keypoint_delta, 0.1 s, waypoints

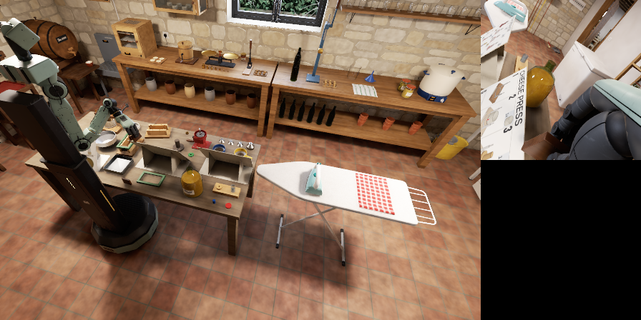R -739 1094 1292, 14 99 -8, 74 -16 -65, 7, tips 19 41 148, 30 66 150, 9 68 149, -14 52 68. Base. Camera 1447, 2 72 69, 100 -3 0

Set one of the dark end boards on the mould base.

R504536659486499496483504516t502514496i498491497m499494497r500500500 B500500500
